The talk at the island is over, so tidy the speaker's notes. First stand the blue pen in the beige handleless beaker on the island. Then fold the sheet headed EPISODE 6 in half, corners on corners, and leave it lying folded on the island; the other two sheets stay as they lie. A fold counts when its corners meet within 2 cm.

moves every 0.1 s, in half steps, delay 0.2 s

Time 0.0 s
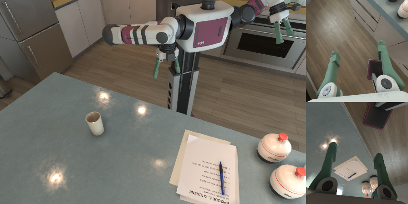C546 R514634424500600500594500534100e457590435 L659611460540578453423501436100e676565530

hold
R500494500 L500494500
R500480500e500482500 L500480500e500482500
R500464500e500464500 L500464500e500464500
R500454500e500454500 L500454500e500456500
R500452502e500452502 L500452502e498456502
R500454502e500454500 L500454502e498458502
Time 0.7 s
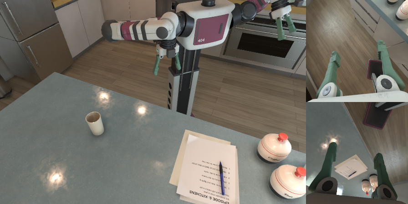C546 R514627424500600500594500534100e457583435 L659604460540578453423501436100e676558530

R500464500e500464500 L500464500e502460498
R500480498e498478498 L500480500e504470496
hold
R500500500 L500500498
hold
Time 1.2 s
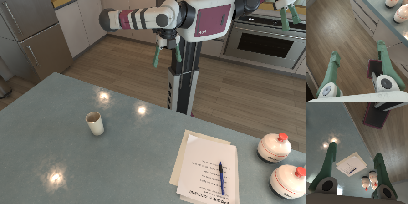C546 R514619424500600500594500534100e457575435 L659596461540578453423501436100e677550530

hold
hold
R502500500
R508500500502502496500e500504498
R518502497504504488500e498504502
R532504497505506482500
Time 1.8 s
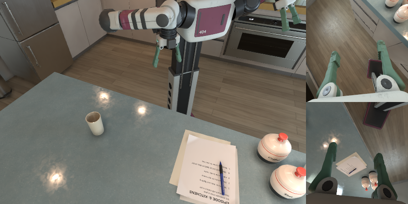C546 R515619424501600500594499534100e457576435 L659596460540578453423501436100e676549530

R546506497507510474500
R556504496511514468500
R566500494515516460500
R576492490519520453500
R584484486522526447500
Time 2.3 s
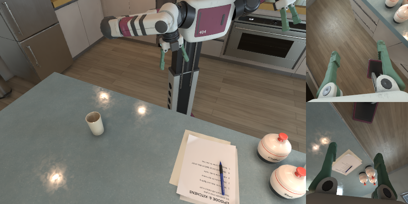C546 R526620424524597507594475524100e457584433 L659596460540578453423501436100e676550530

R589476479526530441500
R589466471532534437500
R585456458538540435500
R574448444546544431500
R560444428552548428500
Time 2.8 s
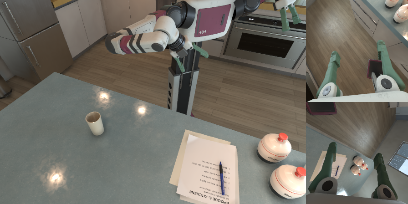C546 R549613418572567515569429488100e461605431 L659596460540578453423501436100e676550530

R541446409558552426500
R521452391564556426500
R496466372572560424500
R472486355580564420500
R452506347588566415500
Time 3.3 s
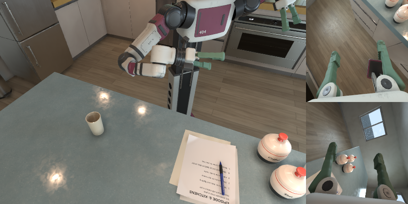C546 R560599394600503491495430428100e472631438 L659596460540578453423501436100e676550530

R436524350592562413500
R426540358589556407500
R424552368585550399500
R429564382581544392500
R441574400575538390500e586518484
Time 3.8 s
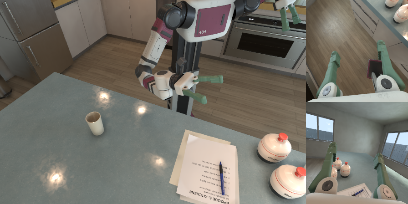C546 R545605354560469427434533432100e493648444 L658596460540578453423501436100e676550530

R458584415567534390500
R474590427559532390500
R494598438555528392500
R515602452551528396500
R531600465547530403500
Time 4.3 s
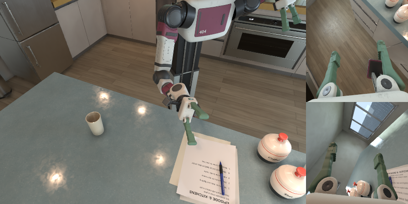C546 R534626330509493401501600493100e515650438 L659596460540578453423501436100e676549530

R543594477543530411500
R552588490542532419500
R558582502540532427500
R560574512536532437500
R561564520534532445500
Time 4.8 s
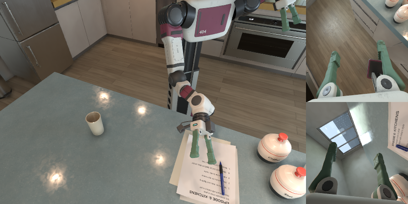C546 R544653323492535407578561517100e533645430 L659596460540578453423501436100e676549530

R559554524531530453500
R555546526529528459500
R549538529525526467500
R541532529521524473500
R535524527517520479500
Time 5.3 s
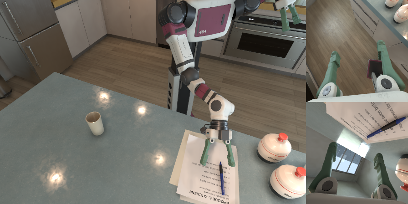C546 R560669329491565424599515501100e545638427 L659596460540578453423501436100e676549530

R529518523516516486500
R521512517512512490500
R512508512508508494500
R506504504
hold
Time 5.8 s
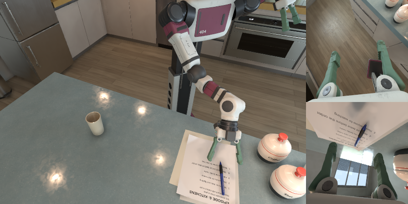C546 R568674335490576436599501486100e550635426 L659596460540578453423501436100e676549530

hold
hold
hold
R500504502500500500460
R500508502500500500460
R500512500500500500460
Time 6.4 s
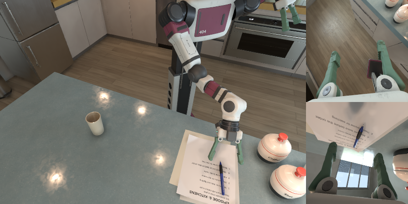C546 R569675336490577436599500485100e550634426 L659596460540578453423501436100e676549530

R498516500
R498516500
R498518500500500498460
R498518500500500498460
R498518500500500500460
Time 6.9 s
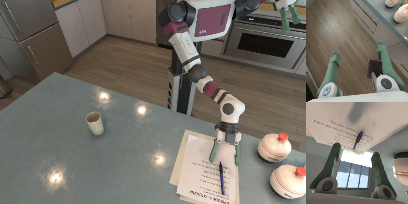C546 R569679336490577436599500485076e550635426 L659596460540578453423501436100e676549530

R500518500500500500463
R500516500
R500514500
R498512500
R500508500
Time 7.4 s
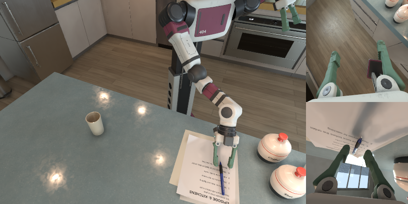C546 R568684336490577437599500485031e550634425 L659596460540578453423501436100e676549530

R500508500
R500512500
R500516500
R500516500
R500514500
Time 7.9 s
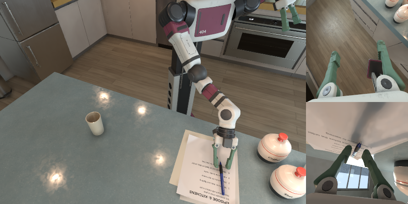C546 R568687336490577437599500485030e550634425 L659596460540578453423501436100e676549530

hold
R498504502
hold
hold
R500506500
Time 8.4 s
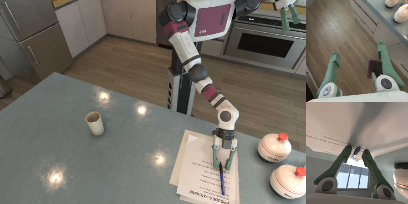C546 R568689336491576436599500485030e550633424 L659596461540578453423501436100e676549530

R500510500
hold
hold
hold
hold
R498504500
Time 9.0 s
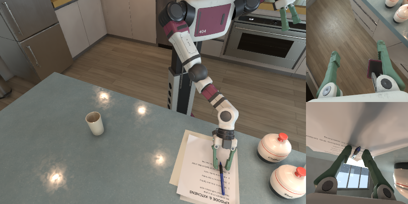C546 R569689336490576436599500485030e550633424 L659596461540578453423501436100e676549530

R498500500
R500498500
R500498500
hold
hold
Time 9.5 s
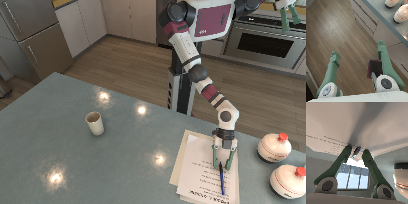C546 R568688336491577437599500485030e550634425 L659596460540578453423501436100e676549530

hold
R500500500500500500470
hold
R500500500
hold
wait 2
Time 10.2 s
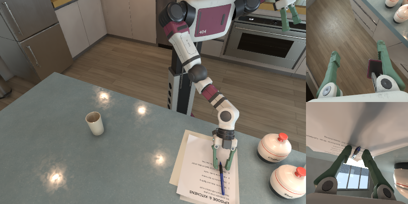C546 R568688336491577437599500485028e550633425 L659596460540578453423501436100e676549530

hold
hold
hold
hold
hold
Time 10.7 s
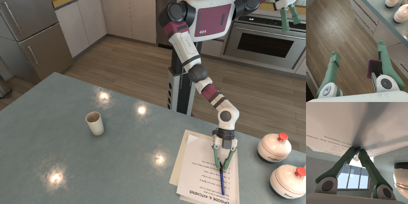C546 R568688336491577437599500485010e550633425 L659596460540578453423501436100e676549530

hold
R500472500
R494442502500500502500
R470432517502500512500
R445434532505500522500
R423446544509500530500
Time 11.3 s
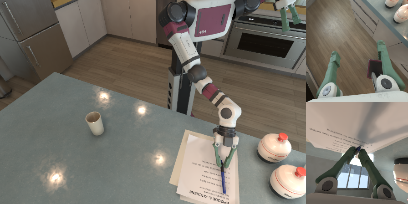C546 R567680336490577437599501485009e549637427 L659596460540578453423501436100e676549530

R409460551511500536500
R407470551511498538500
R407470549513496538500
R409470547515494538500
R411470545515494538500
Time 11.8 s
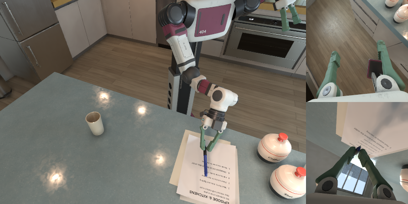C546 R546668349469576442595530490009e543645435 L659596460540578453423501436100e676549530

R413472543515492536500
R417472542515490534500
R419472542517490534500
R419472540519490535500
R421474536519490533500
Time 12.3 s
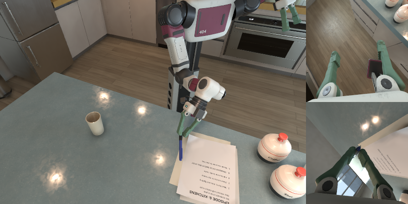C546 R523660361451570448581559504009e534650440 L659596460540578453423501436100e676549530

R423474534519488531500
R425474534519488531500
R429474532519488531500
R431476532521486529500
R433476530521486527500
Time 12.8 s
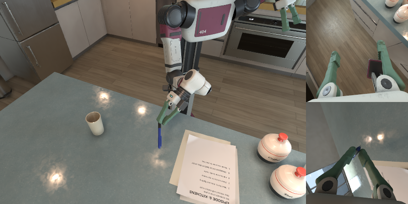C546 R502652370437562453558577524009e522653443 L659596460540578453423501436100e676549530

R437478526521486527500
R439478524523486527500
R439480524523486527500
R441482524523484525500
R443482522523484525500
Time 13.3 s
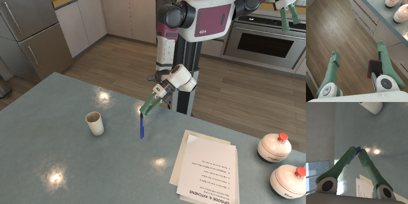C546 R484646378428554456532582548009e506653447 L659596460540578453423501436100e676549530

R445482520525486523500
R446482518525486523500
R448484518525484523500
R450486515525484523500
R452486513525484521500
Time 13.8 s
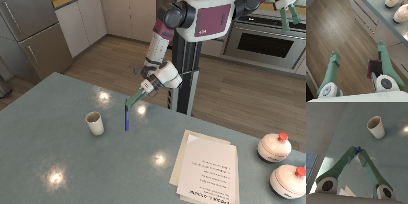C546 R468641383424547456505573568009e487649453 L659596460540578453423501436100e676549530

R452486513525484521500
R454486513525484521500
R456488511527484521500
R458490509527484521500
R458490509527484519500
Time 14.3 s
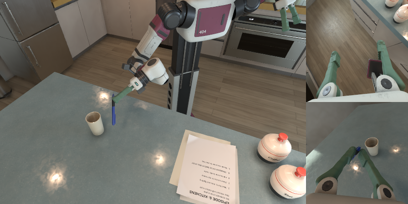C546 R455638387421541454480553583009e469638460 L659596460540578453423501436100e676549530

R460490509527484519500
R462492509527484519500
R462496509529484519500
R464496507529486519500
R466496507527486517500
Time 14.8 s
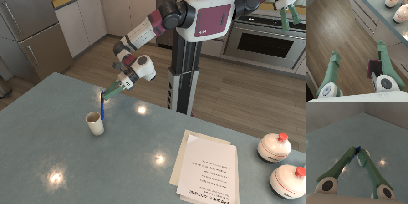C546 R444635389421538452459524588009e453618467 L658596460540578453423501436100e676549530

R472496505520488513500
R482498503514492510500
R492498502508496506500
hold
R500500500
